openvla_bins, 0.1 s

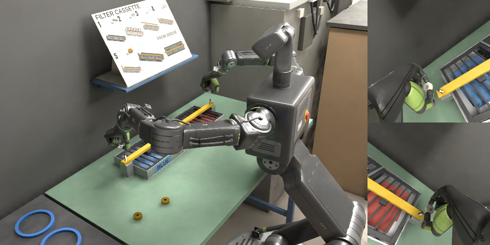R 133 -152 1896, 4 88 48, -81 -25 54, 10, tips 17 28 106, 18 63 107, 6 44 68, -10 41 60, -21 40 55. L -251 106 1475, 5 88 47, 80 24 -55, 9, tips 17 -29 107, 18 -62 108, 6 -44 64, -10 -42 57, -22 -42 52. Base. Camera 915, -5 -88 -48

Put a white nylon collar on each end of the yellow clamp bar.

129 131 131 128 128 128 20 128 128 128 128 128 128 128 128 128 128 128 128 128 128 128 130 131 130 128 128 128 0 128 128 128 128 128 128 128 128 128 128 128 128 128 128 128 128 128 128
